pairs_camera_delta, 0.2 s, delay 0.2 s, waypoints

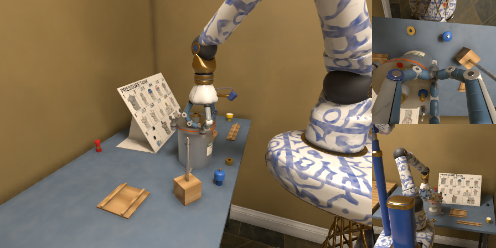R 55 14 703, 1 93 37, -73 26 -63, 19, tips 0 -15 133, 13 7 133, -19 12 133. Base. Camera 453, 0 -93 -38

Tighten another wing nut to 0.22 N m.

position x=+0 y=+1 z=+0 rotation rx=+0.3 ry=+43.9 rz=+17.6 grip=-19 thumb thumb_x=+0 thumb_y=+14 thumb_z=-10 index index_x=-20 index_y=-10 index_z=-17 middle middle_x=+20 middle_y=-12 middle_z=-14 | base forward=+0 left=+0 turn_left=+0.0
